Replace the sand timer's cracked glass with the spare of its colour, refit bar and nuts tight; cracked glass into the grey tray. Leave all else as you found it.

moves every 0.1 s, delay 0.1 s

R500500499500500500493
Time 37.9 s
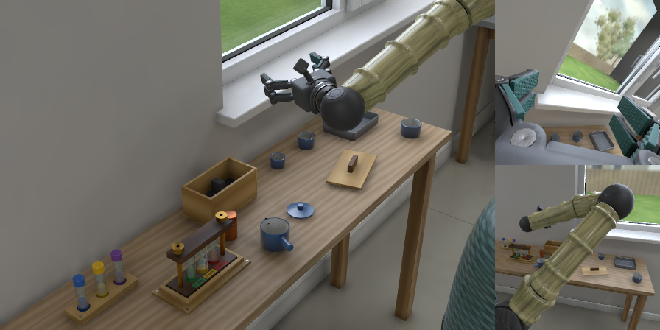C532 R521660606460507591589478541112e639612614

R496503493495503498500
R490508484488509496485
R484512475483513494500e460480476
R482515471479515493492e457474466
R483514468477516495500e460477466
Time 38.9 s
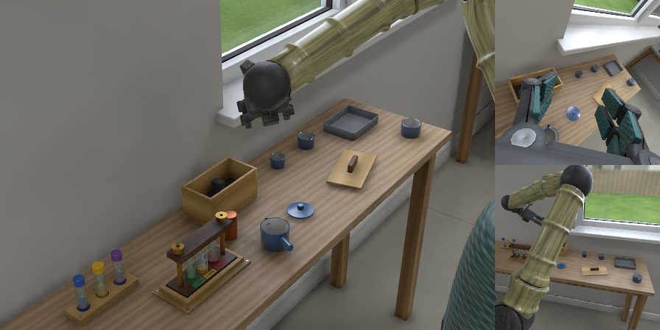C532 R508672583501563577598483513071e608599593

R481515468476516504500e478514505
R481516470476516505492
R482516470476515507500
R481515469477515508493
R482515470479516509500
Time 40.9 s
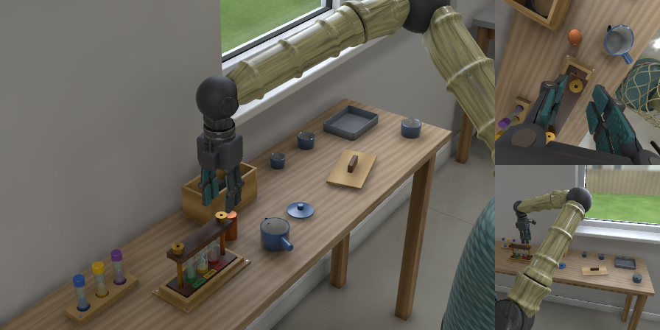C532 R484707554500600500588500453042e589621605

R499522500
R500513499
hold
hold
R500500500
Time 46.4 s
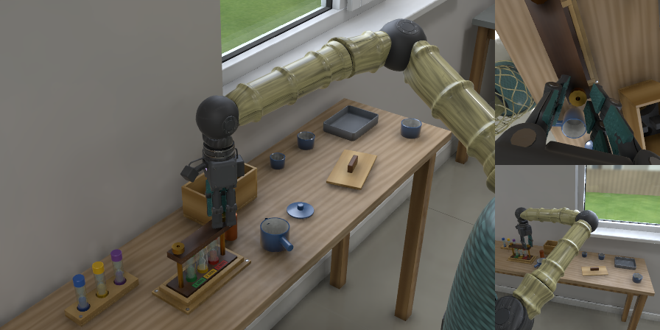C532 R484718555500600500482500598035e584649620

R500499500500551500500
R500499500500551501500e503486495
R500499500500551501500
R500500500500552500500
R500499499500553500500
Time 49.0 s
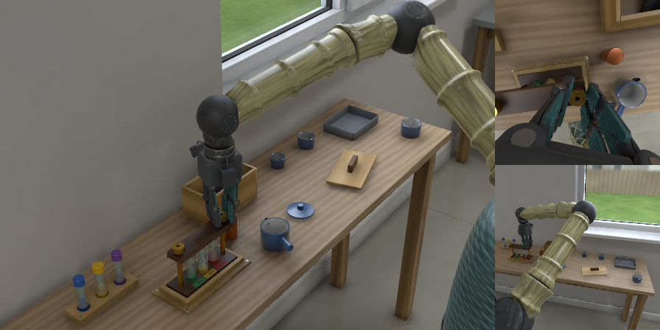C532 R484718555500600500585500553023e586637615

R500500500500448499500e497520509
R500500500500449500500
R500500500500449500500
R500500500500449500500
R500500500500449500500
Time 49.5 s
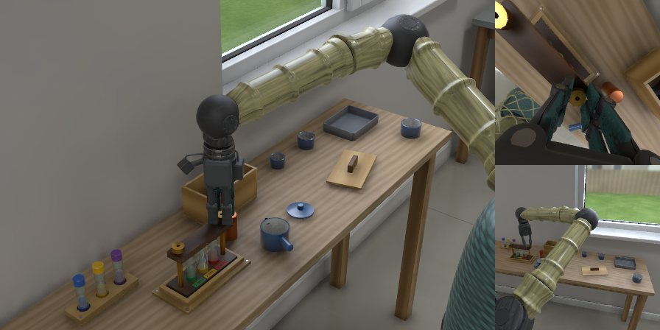C532 R484717555500600500502500600023e584647619

R501500500500449500500e497517506
R501500500500449500500
R500500500500448499500
R500500500501449499500
R500500499501449500500e497513503
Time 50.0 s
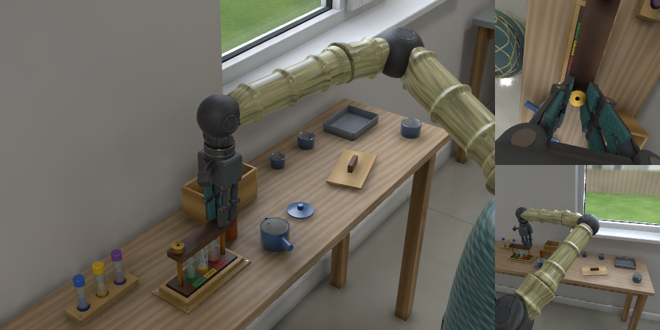C532 R484717555500600499418500557023e583655622

R500500500500449500500
R500500500500449500500
R500500500500449500500
R500500500500448500500e497514503
R500500500500448499500
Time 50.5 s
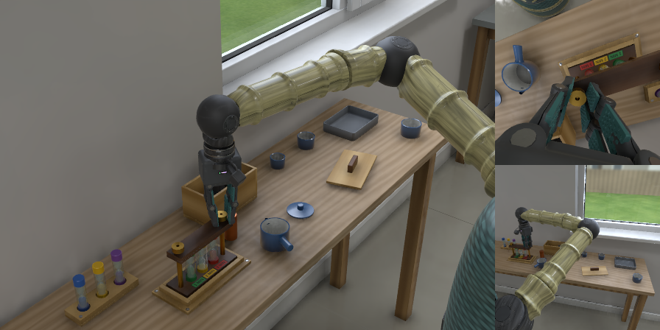C532 R484717555500600500406500465023e582661623

R500501500500449500500
R500501499500449500512
R500501499501462500500
R500500499500483500500
hold
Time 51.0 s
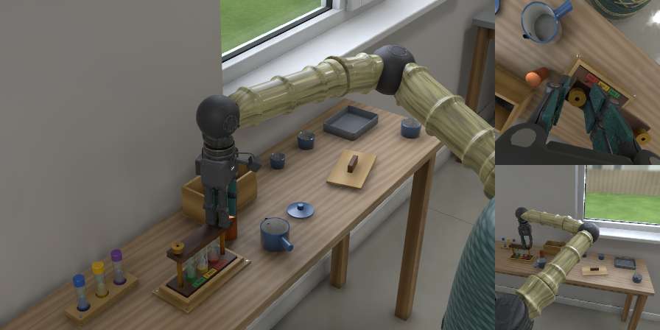C532 R484718555500600500469500405035e581666624

R500499500
R500500500500514500500e500501500
R500500500500535500500
R500500500500548500500
R500499499500551500500
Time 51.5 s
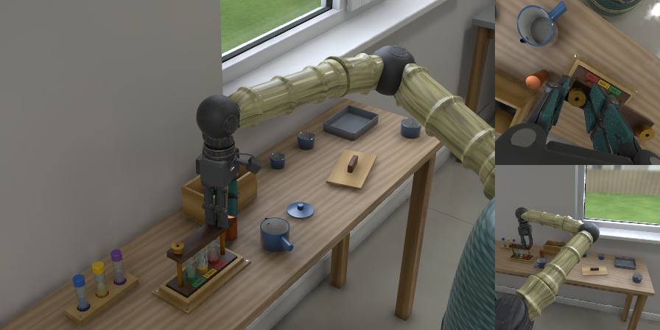C532 R484718555500600500450500413035e582666624

R500500499500551500500e501491498
R500499500500551500500
R500500500500552500500
R500499500500551500500
R500499500500551500500e502489497
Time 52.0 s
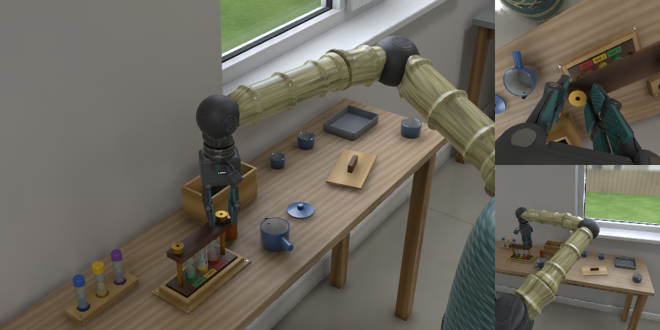C532 R484718555500600500400500493035e582660623

R500500500500551500500
R500500500500551500500
R500499499500551501500
R500499499500551501500e502488496
R500500500500551500500
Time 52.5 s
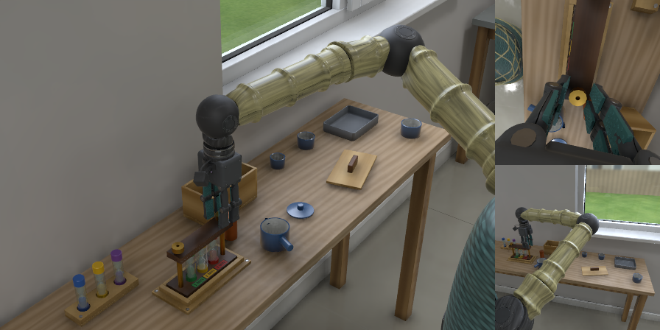C532 R484717555500600500438500578035e584652621

R500500500500551500500
R500499500500551500500
R500499500500552500500e503486495
R500500500500551500500
R500500500500551500500
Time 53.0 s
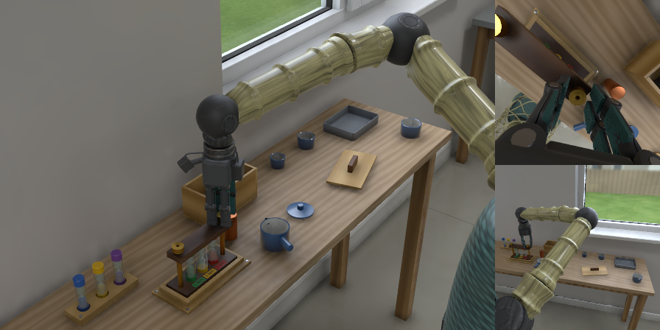C532 R484717555500600500530500595035e585644618

R500498499500552501500
R500499499500554501500e502483491
R500500500500554500500
R500500501500553500500
R500499499500553500500
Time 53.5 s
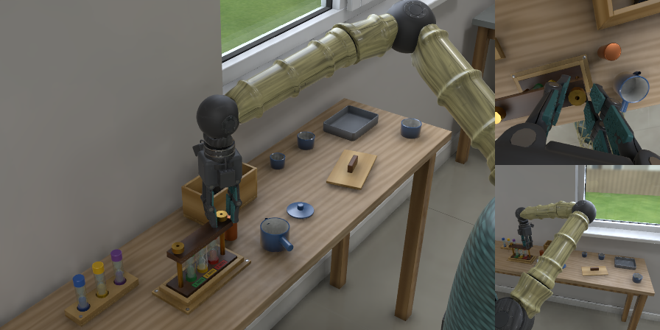C532 R484718555500600500594500535035e586635613

R500499499500553500500e501480487
R500499500500539500500
R500500500500517500500
hold
hold
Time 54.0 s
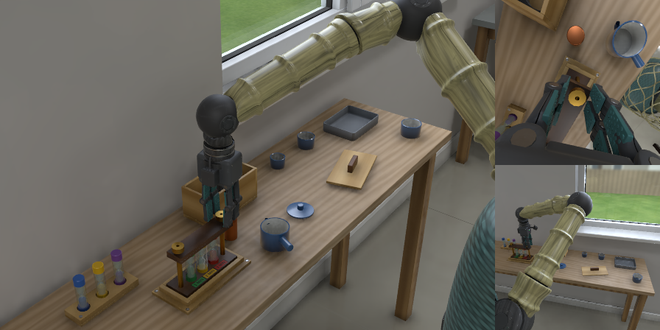C532 R484717555500600500588500452035e586626607

R500500500500500500484
hold
hold
hold
hold
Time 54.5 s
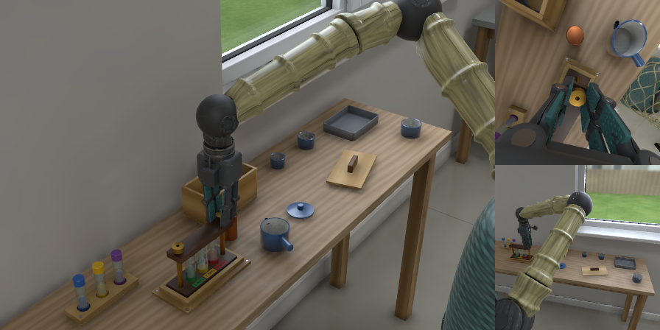C532 R484717555500600500587500451023e586626607

R500500500500486500495
R500500500500464500500
R500500500500450500500
R500500500500446500500e499523515
R500500499500446500500
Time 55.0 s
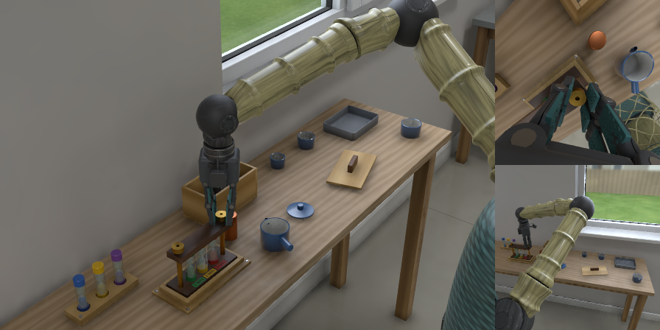C532 R484717555500600500600500506023e586631611

R500500500500446500500
R500500499500447500500
R500500500500448500500e498520510
R500500500500448499500
R500500500500449499500
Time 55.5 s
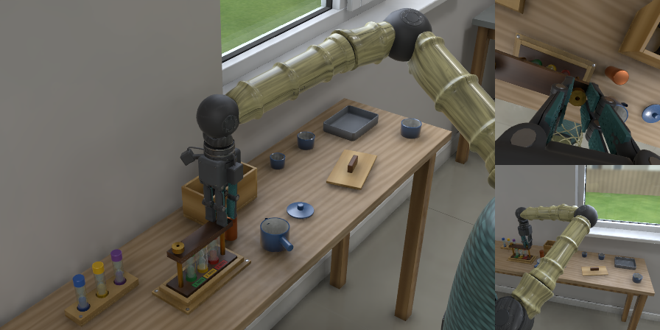C532 R484717555500600500557500582023e585642617

R501500500500449500500
R501500500500449500500
R500500500500448500500e497517506
R500500500500449500500
R500500500500449500500
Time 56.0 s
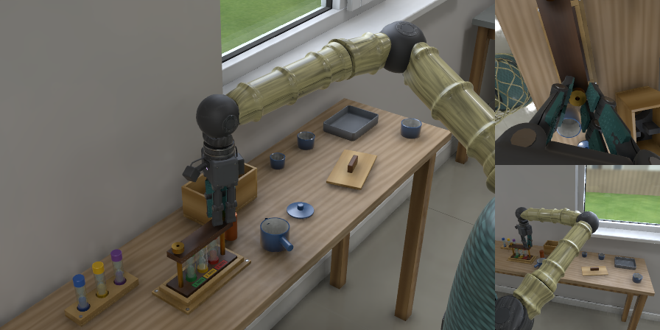C532 R484717555500600500454500589023e584651620

R500500500501449500500
R500500500501449500500e497515504
R500500500500449500500
R500500500500449500500
R500500500501449500500
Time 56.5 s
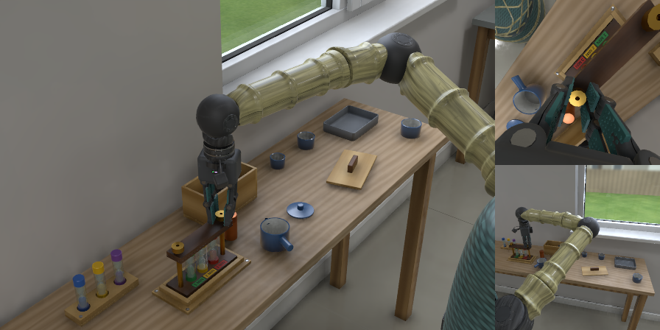C532 R484717555500600499402500522023e583658623

R500500500501448500500e497512502
R500500500500448499500
R500500500500449499500
R500500500500449500500
R500500499500449500512e497512502
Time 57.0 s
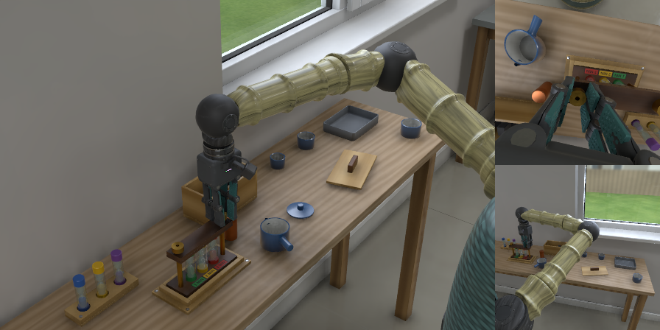C532 R484717555500600500434500425023e582664624

R500500499501462500500
R500500500501483500500
hold
hold
R500500499500514500500
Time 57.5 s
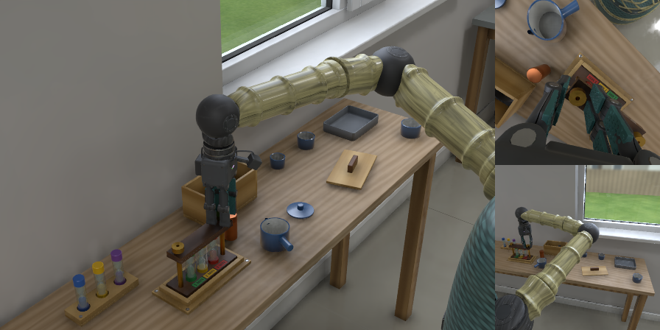C532 R484717555500600500473500404035e581667625

R500500499500535500500
R500500499500547501500e502493499
R500499500500551501500
R500500500499552500500
R500499499499551500500
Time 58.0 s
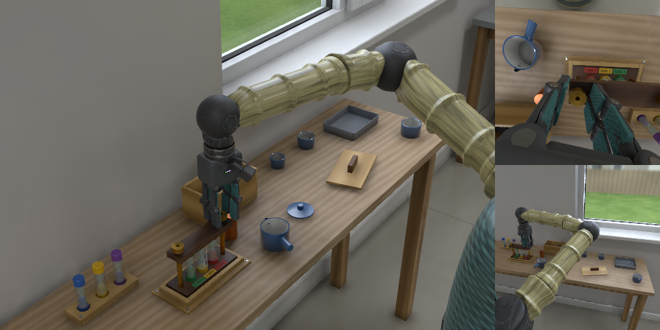C532 R484717555500600500415500447035e582664624

R500499500500551500500
R500500500500551500500e502490498
R500500500500551500500
R500500500500551500500
R500499499500551500500e502488496
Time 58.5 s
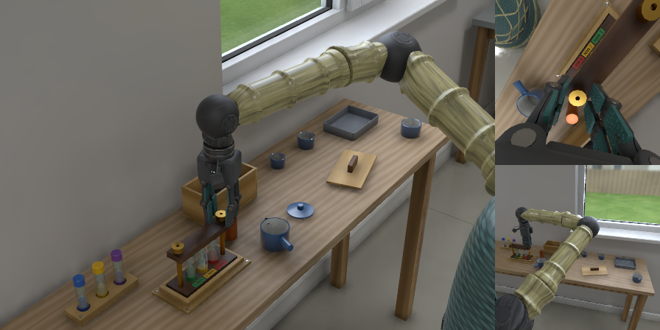C532 R484717555500600500408500540035e583657623

R500498499500551501500
R500500500500552500500
R500499500500551500500e502487496
R500500499500551500500
R500500500500551500500
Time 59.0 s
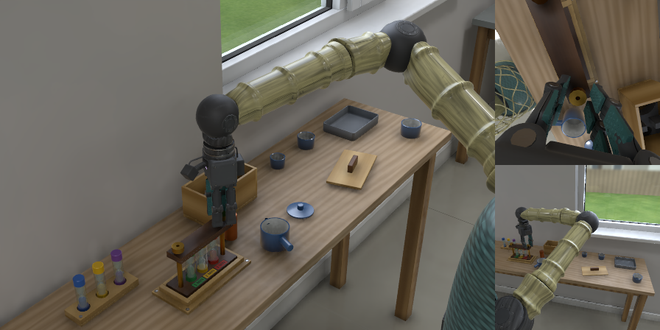C532 R484717555500600500472500596035e584650620

R500499500500551501500
R500499500500552501500e503485494
R500500500500552500500
R500500500500552500500
R500499499500553500500
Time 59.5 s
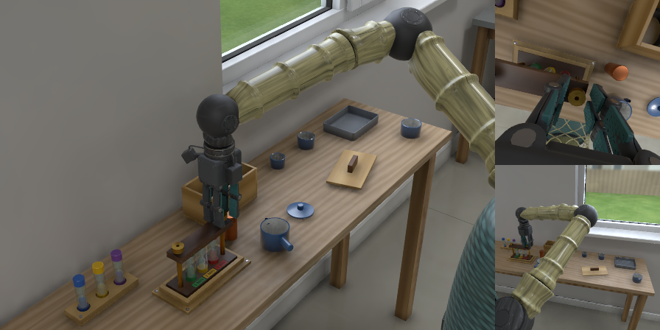C532 R484718555500600500572500569035e585641617

R500499499500553500500e502483491
R500499500500553500500
R500500500500554500500
R500499500500553500500
R500499500500539500500
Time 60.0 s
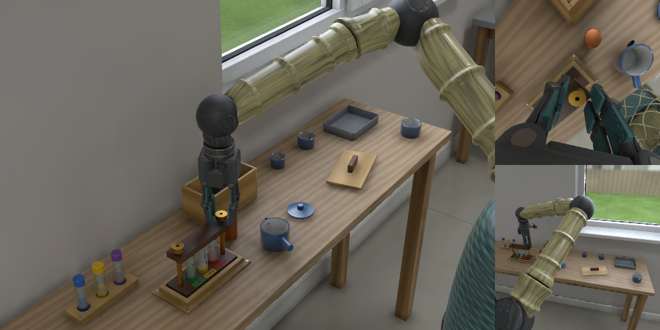C532 R484717555500600500597500475035e586631610

R500499500500518500500
R500500500
hold
R500500500500499500484
hold
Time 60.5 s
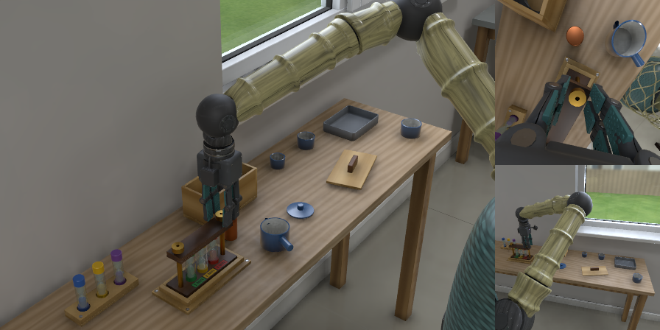C532 R484717555500600500587500451035e587626607

hold
hold
hold
R500500499500486500495e500508506
R500500499500464500500
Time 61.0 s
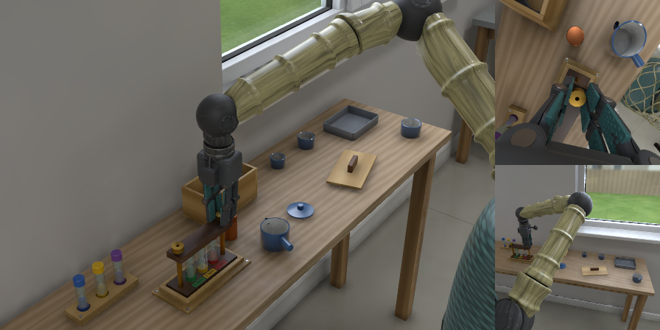C532 R484717555500600500589500454023e587626608

R500500500500451500500
R500500500500447500500
R500500500500446500500e499522513
R500500500500446500500
R500500500500447500500
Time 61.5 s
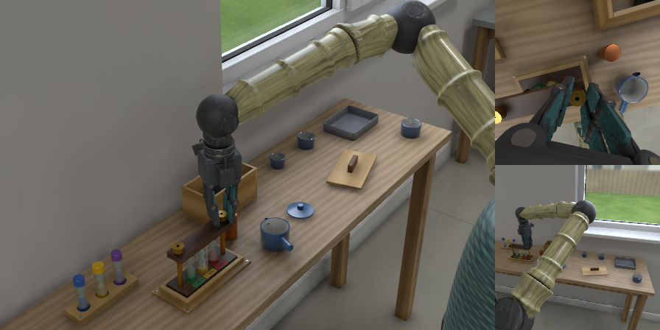C532 R484717555500600500589500545023e586636614

R500500499500448500500
R501500500500448500500e497519509
R501500500500448500500
R501500500500449499500
R500500500501449499500
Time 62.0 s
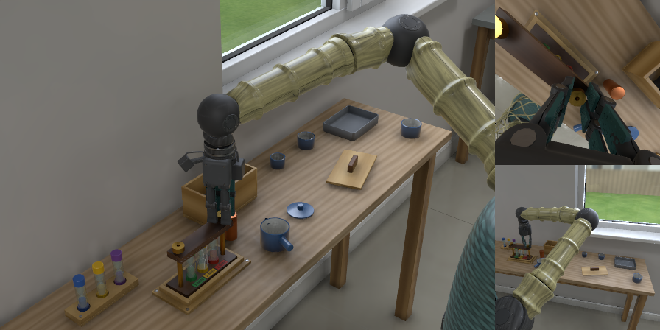C532 R484717555499600499511501599023e585646619

R500500500501449500500e497516505
R501500500500449500500
R501500500500449499500
R500500500501448499500
R500500500501449500500e497514504
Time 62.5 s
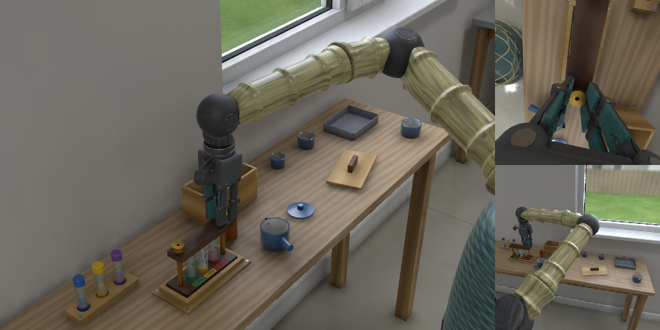C532 R484717555500600499431500572023e584654622

R500500500500449500500
R500500500500449500500
R500500500500449500500
R500500500500449500500e498513503
R500500500500449500500
